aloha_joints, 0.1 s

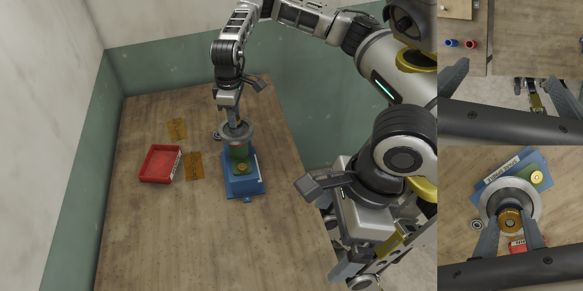R joints 110 42 -101 104 -75 90 -94, 431 -168 1017, 0 0 -100, 45 90 0, 31. L joints -12 119 40 109 -60 88 -159, 387 310 1168, 27 -7 -96, -26 -97 0, 110. Torso joints 392. Base. Camera 543 540 1648, -5 -70 -71, -97 21 -14
[-0.211, 2.080, 0.699, 1.898, -1.041, 1.528, -2.777, 1.00, 1.926, 0.738, -1.758, 1.810, -1.306, 1.563, -1.634, 0.28, 0.392, 0.000, 0.000, 0.000]

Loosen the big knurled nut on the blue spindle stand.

[-0.211, 2.082, 0.700, 1.896, -1.040, 1.530, -2.777, 1.00, 1.900, 0.741, -1.723, 1.808, -1.320, 1.585, -2.135, 0.19, 0.391, 0.000, 0.000, 0.000]
